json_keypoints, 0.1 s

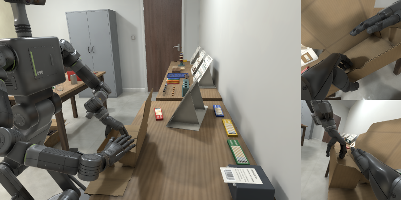R 447 -126 26, -15 59 -80, 33 79 52, 30, tips 56 104 74, 26 143 97, 4 153 102, -18 145 98, -40 123 84. L 394 8 16, 4 -11 -99, -99 -13 -2, 57, tips 15 -8 124, 21 -82 126, 5 -77 123, -12 -76 121, -28 -79 109. Base. Camera 811 -826 535, -25 92 -31, 97 25 -4
{"right": {"points": [464.5, -196.7, 121.5, 438.5, -145.6, 13.1, 455.0, -106.6, 38.9], "thumb": [55.8, 103.7, 74.1], "index": [26.4, 143.5, 97.0], "middle": [4.3, 153.2, 101.7], "ring": [-17.8, 144.6, 97.5], "little": [-39.5, 123.2, 83.9]}, "left": {"points": [389.6, 20.5, 135.4, 356.1, 2.7, 15.3, 432.1, 12.3, 17.1], "thumb": [14.9, -8.0, 124.3], "index": [21.4, -82.2, 125.5], "middle": [4.7, -77.0, 123.4], "ring": [-12.4, -76.0, 121.4], "little": [-28.0, -78.7, 109.1]}, "base": [0.0, 0.0, 0.000]}

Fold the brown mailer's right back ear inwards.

{"right": {"points": [450.5, -198.6, 111.8, 426.8, -149.2, 2.3, 440.9, -109.6, 28.3], "thumb": [55.8, 103.6, 74.2], "index": [26.9, 143.2, 97.6], "middle": [4.0, 152.5, 102.3], "ring": [-17.9, 144.6, 97.5], "little": [-39.5, 122.2, 85.9]}, "left": {"points": [389.7, 23.0, 126.1, 353.1, 5.2, 6.7, 430.5, 15.3, 6.9], "thumb": [14.6, -8.4, 124.4], "index": [21.3, -81.6, 125.6], "middle": [4.5, -79.6, 125.5], "ring": [-12.4, -76.6, 121.5], "little": [-27.9, -78.5, 109.1]}, "base": [0.1, 0.1, 0.000]}
